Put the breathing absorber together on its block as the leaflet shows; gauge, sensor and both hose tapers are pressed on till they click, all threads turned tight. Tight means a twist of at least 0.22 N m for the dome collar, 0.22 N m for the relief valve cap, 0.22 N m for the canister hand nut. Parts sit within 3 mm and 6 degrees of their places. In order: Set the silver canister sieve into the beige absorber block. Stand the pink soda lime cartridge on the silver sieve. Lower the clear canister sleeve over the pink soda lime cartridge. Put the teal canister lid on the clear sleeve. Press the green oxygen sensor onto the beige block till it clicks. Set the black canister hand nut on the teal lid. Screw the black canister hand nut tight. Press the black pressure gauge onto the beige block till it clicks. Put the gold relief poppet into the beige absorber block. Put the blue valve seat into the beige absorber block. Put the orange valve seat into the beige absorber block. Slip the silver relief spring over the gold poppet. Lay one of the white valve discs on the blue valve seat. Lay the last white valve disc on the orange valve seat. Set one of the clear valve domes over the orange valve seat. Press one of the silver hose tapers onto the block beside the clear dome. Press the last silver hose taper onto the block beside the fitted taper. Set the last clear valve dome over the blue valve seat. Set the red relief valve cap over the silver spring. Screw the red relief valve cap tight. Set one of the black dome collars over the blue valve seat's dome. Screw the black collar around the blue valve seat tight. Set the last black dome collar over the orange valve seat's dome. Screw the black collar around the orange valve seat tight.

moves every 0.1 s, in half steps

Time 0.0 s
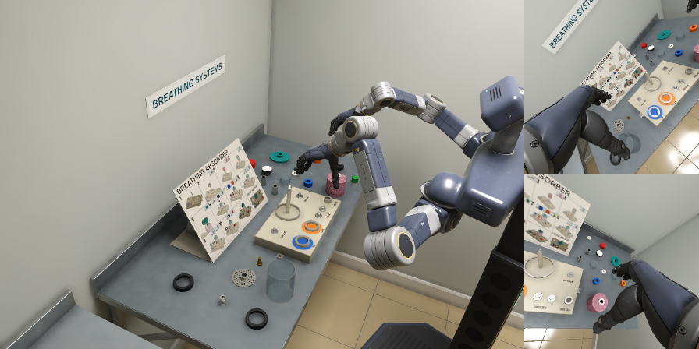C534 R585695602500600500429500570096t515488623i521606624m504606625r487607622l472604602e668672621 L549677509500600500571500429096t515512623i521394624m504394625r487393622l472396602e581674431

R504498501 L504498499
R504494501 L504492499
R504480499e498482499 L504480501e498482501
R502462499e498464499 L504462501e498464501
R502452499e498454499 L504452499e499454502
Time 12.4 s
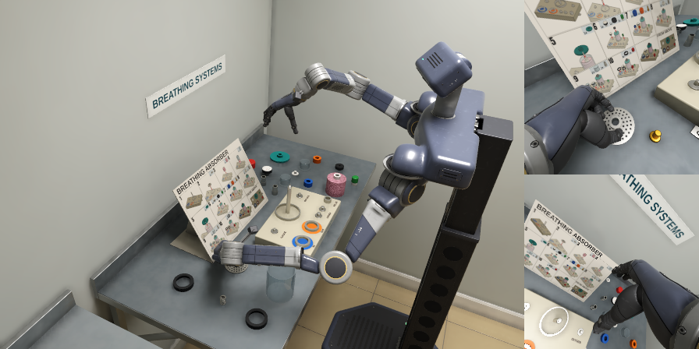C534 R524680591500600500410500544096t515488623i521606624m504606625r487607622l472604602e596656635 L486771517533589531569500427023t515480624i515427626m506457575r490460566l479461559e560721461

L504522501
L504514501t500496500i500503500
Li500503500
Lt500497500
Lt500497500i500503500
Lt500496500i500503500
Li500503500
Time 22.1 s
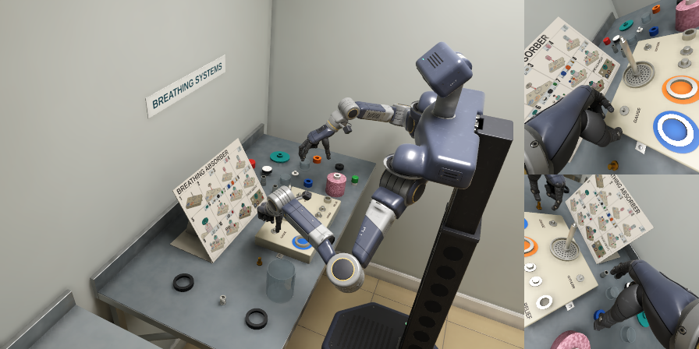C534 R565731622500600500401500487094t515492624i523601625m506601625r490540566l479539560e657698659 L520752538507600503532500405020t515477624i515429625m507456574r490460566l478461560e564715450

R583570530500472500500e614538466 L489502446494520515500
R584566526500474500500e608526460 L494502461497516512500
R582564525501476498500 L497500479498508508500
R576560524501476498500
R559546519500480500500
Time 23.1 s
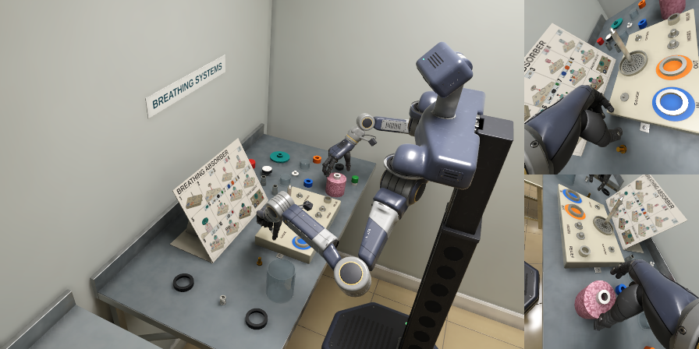C534 R590751630500600500408500460094t515492624i523601625m506601625r490540566l479539560e690707644 L518752531500600500523500403020t515477624i515428625m507456574r490460566l478461560e568714445

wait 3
R502498501
hold
hold
R502500499
hold
R504510499
R504522499
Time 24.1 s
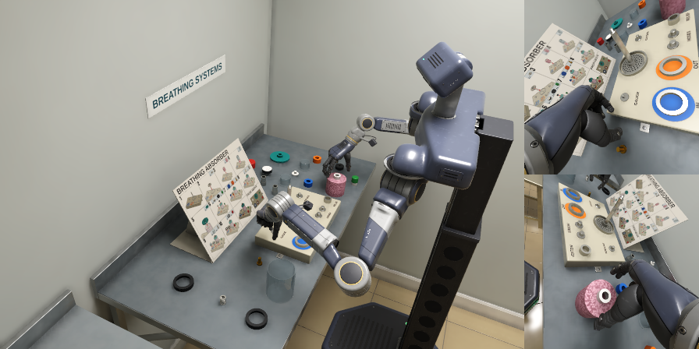C534 R591752630500600500408500460094t515492624i523601625m506601625r490540566l479539560e690707644 L518752531500600500523500403020t515477624i515428625m507456574r490460566l478461560e568714445

R502532499
R502538499t500504500i500495500m500496500
R502534499t500505500i500494500m500495500
R502524499i500494500m500495500
R502512499t500504500i500495500m500495500
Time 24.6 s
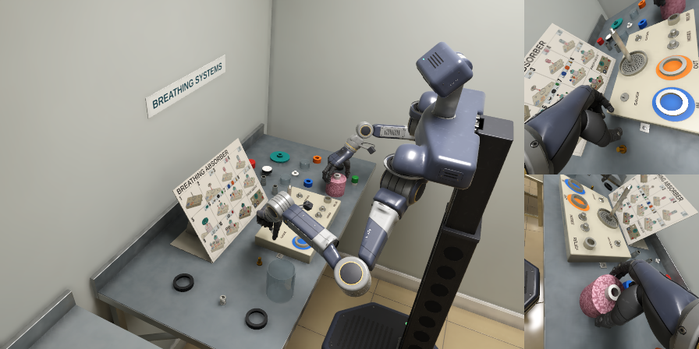C534 R591760630500600500408500460084t515497624i523595625m506596625r490540566l479539560e691711641 L518752531500600500523500403020t515477624i515428625m507456574r490460566l478461560e568714445

Rt500505500i500494500m501495500
Rt500505500i500499500m501495500
R502500501t499500500i500499500m500499500
Rt500512501i500493501m500495500r500500499l500500499
Rt501525500i499486500m499489499r500500497l501500497
Rt502535498i499482500m500484498
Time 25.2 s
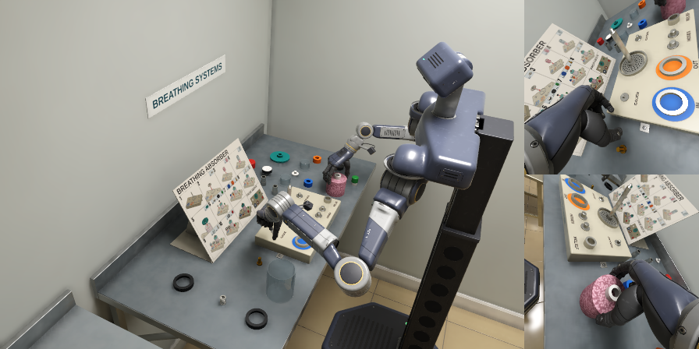C534 R591761630500600500408500460076t515501625i524591625m506592625r490540564l479539558e691711640 L518752531500600500523500403020t515477624i515428625m507456574r490460566l478461560e568714445

Rr500500497l501501497
R501496498t502535497i499482500m500483498r500500497l501500497
R499486498r500500497
R491470494r500500497l500500498
R475454485499502502500e475486526
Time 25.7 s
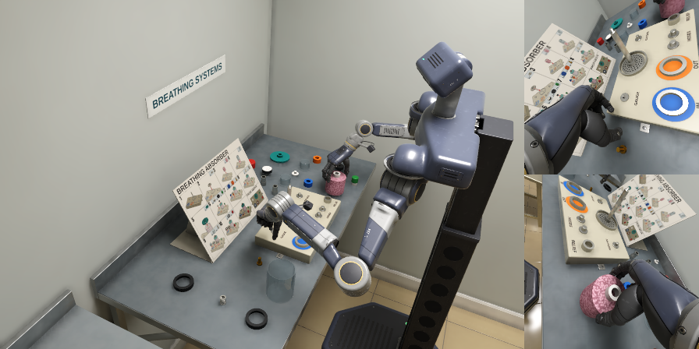C534 R589757630500600500408500460075t515501625i524591625m506592625r490540560l479539554e690710642 L518752531500600500523500403020t515477624i515428625m507456574r490460566l478461560e568714445

R455444474499504502500r500501497l500500498e453484539
R439440466500504500500
R430438459500504500500l500501498
R427438456502506501500r499501498
R427440456502506501500
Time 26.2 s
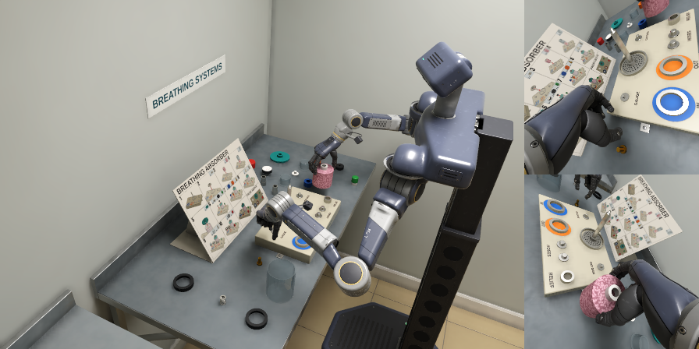C534 R571741620500600500406501465075t516501625i524591625m506592625r490541557l479540552e670706653 L518752531500600500523500403020t515477624i515428625m507456574r490460566l478461560e568714445

R428440452500506500500
R430440451499506502500r500502499l500501499e393466522
R435438448499506502500e397460515
R438436445e397456506
R443436442500504500500e397454498
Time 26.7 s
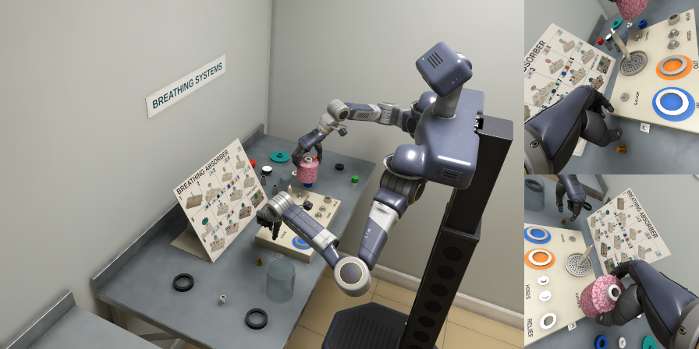C534 R554727607500600500405500469075t516501625i524591625m506592625r490543556l478541551e641696659 L518752531500600500523500403020t515477624i515428625m507456574r490460566l478461560e568714445

R446436438500506500500e398452488
R453434434499506502500e407450482
R458434429501506502500
R461438426
R462450424500504500500
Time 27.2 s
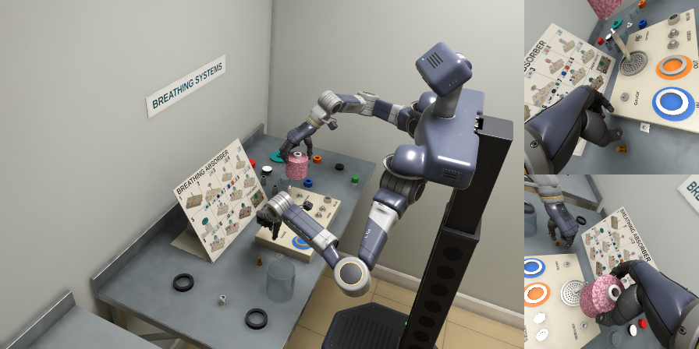C534 R539709587500600500404500474075t516501625i524591625m506592625r490543556l478541551e615683653 L518752531500600500523500403020t515477624i515428625m507456574r490460566l478461560e568714445

R466482433500506500500e437474463
R474512448
R489528472499502502500
R500528492
R504516501
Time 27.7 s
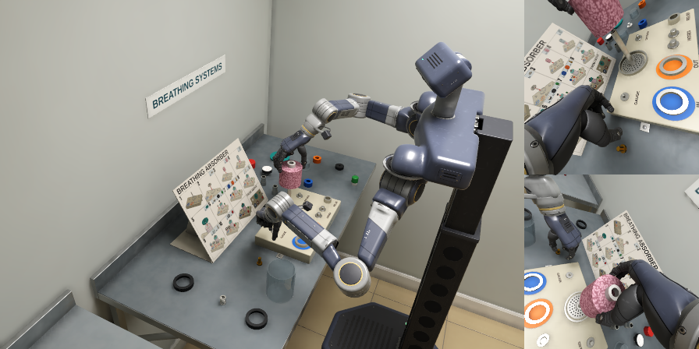C534 R534713577500600500403500476075t516501625i524591625m506592625r490543556l478541551e605682645 L518752531500600500523500403020t515477624i515428625m507456574r490460566l478461560e568714445

R503504503
hold
hold
hold
R504504499
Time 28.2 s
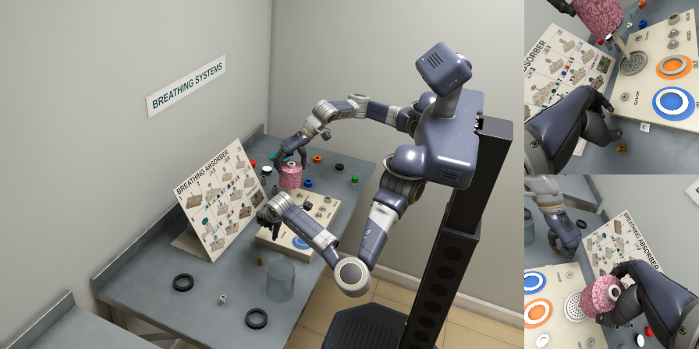C534 R534714577500600500403500476075t516501625i524591625m506592625r490543556l478541551e605682646 L518752531500600500523500403020t515477624i515428625m507456574r490460566l478461560e568714445

R504510499
R504512499
R504512501
R504514501
R504514501
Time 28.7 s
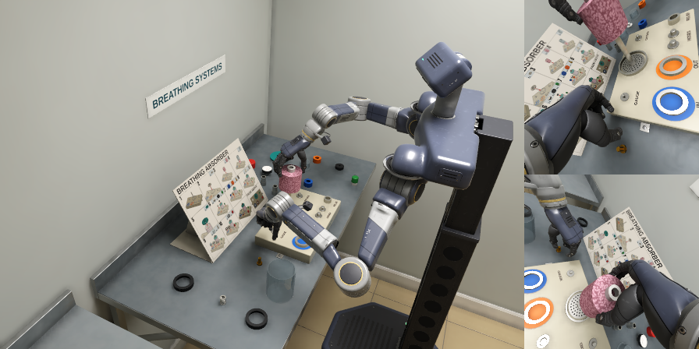C534 R534718577500600500403500476075t516501625i524591625m506592625r490543556l478541551e606685646 L518752531500600500523500403020t515477624i515428625m507456574r490460566l478461560e568714445

R504522499e504508501
R504532501e506512502
R502544501e506522500
R502554501e509532498
R502560501e509534496 L502498501
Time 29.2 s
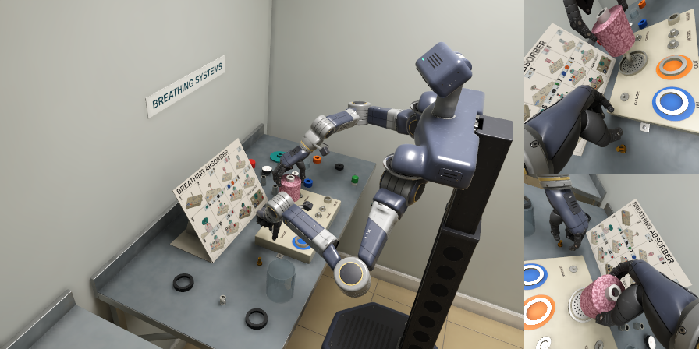C534 R534730577500600500403500476075t516501625i524591625m506592625r490543556l478541551e608690646 L518752531500600500523500403020t515477624i515428625m507456574r490460566l478461560e568714445

R504560501e511534497
R504554501e509530496
R504544499e507524496
R502532499e505518495
R502524501e505512497
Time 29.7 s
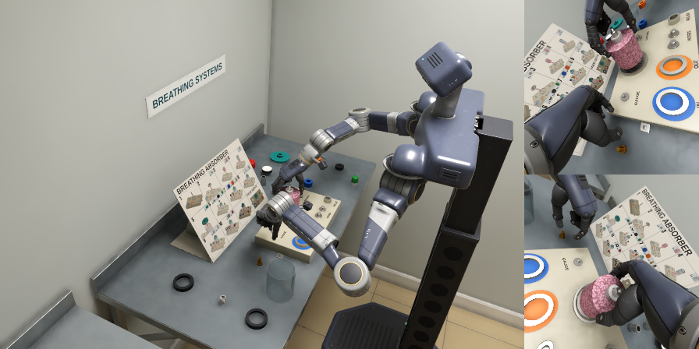C534 R534744577500600500403500476075t515501625i524591625m506592625r490543556l478541551e610698645 L518752531500600500523500403020t515477624i515428625m507456574r490460566l478461560e568714445

R504514501
R504508499
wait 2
R502500501t502526499i498486500m500488499
Rt500509500i499495500m500496500
Rt500499500i500501500m500501500
Rt500498500i500502500m500502500
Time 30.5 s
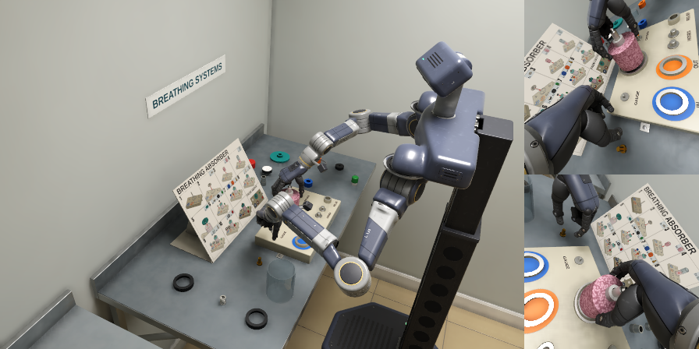C534 R534746577500600500403500476078t515500624i524592625m506593625r490543556l478541551e611699644 L518752531500600500523500403020t515477624i515428625m507456574r490460566l478461560e568714445

Rt500497500i500503500m500503500
Rt500497500i500504500m500504500
Rt500496500i500505500m500505500r500498504l500499504
Rt500498500r500499504l500499503
Rr500498507l501498506
Rl500500503
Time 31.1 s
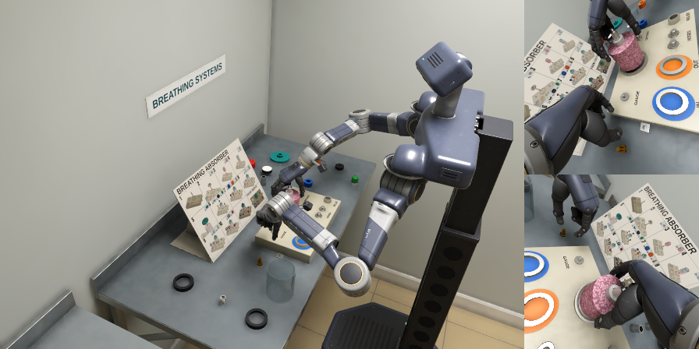C534 R534746577500600500403500476089t515495624i524599625m506599625r490541562l478540556e611699644 L518752531500600500523500403020t515477624i515428625m507456574r490460566l478461560e568714445

Rr500500504l500500503
Rr500500502l500500502
Rr500500502
hold
Rr500500501l501500501
Rr500500501
Lt500504501i500495502m499501505
Lt500514502i502486503m499498521
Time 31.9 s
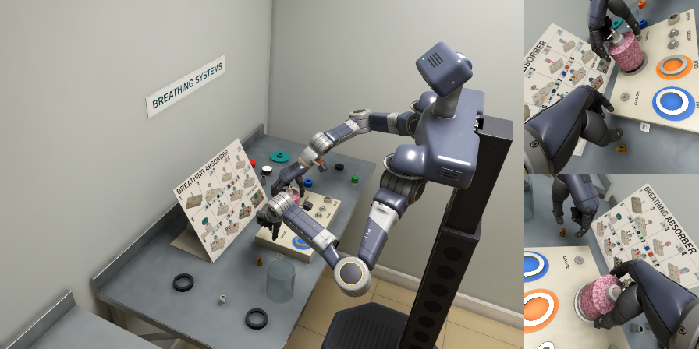C534 R534746577500600500403500476089t515495624i524599625m506599625r490541566l479540559e611699644 L518752531500600500523500403024t515480625i515425626m506457577r490460566l478461560e568714445

Rl500499501 Lt500526501i505475501m498477542
Lt501529498i507473497m497444544
Lt501521496i506481496m501444528
Lm502463507
Lm503484500
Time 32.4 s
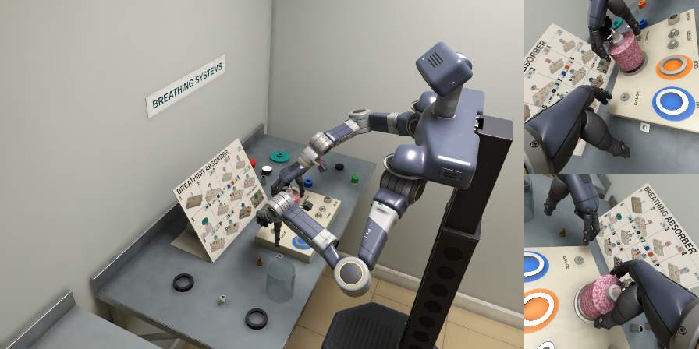C534 R534746577500600500403500476089t515495624i524599625m506599625r490540566l479539560e611699644 L518752531500600500523500403096t516511623i523395624m505400626r490460566l478461560e568714445

Li501499500m501493500
hold
hold
hold
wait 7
R504482501 L503484495t500499501m500501500
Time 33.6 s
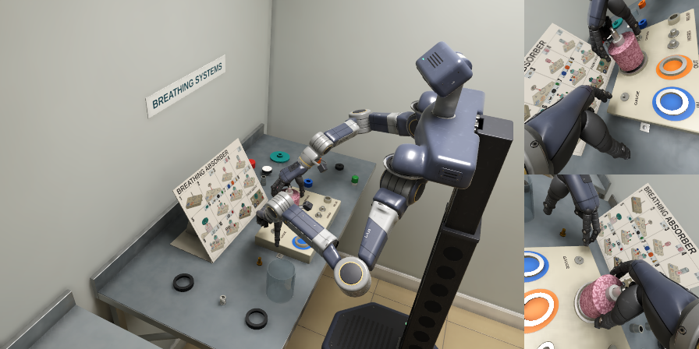C534 R534746577500600500403500476089t515495624i524599625m506599625r490540566l479539560e611699644 L518752531500600500523500403096t515512623i524394624m506394626r490460566l478461560e568714445

R503462503500502500500 L505470483
R503450519500506500500 L509464457e515482473
R504450542500512500500t500504500i500495500m500495500 L512466431i500501500e532482463
R504472573500524500500t500512500i500487500m500487500e530484526 L514472415e549488461
R504498596500532500500t500512500i500488500e546498530 L516482405e561494464
